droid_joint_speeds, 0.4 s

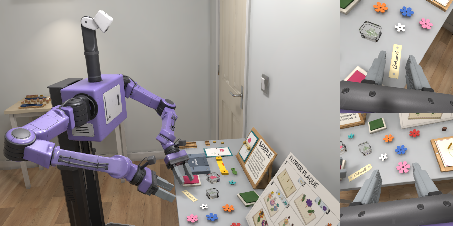R joints 89 102 67 125 49 19 21, 491 -375 122, 78 25 -57, 31 -95 0, 60. L joints 62 7 91 87 12 56 35, 514 -187 65, 53 -55 -65, -72 -69 0, 40. Torso joints 757. Base. Camera 736 -1295 750, -23 92 -32, 97 23 -5

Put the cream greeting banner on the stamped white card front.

[0.00, 0.00, 0.00, -0.01, 0.01, 0.00, -0.01, 0.36, -0.06, -0.12, -0.01, -0.23, 0.00, -0.13, 0.00, 0.58, 0.000, 0.000, 0.000, 0.000]
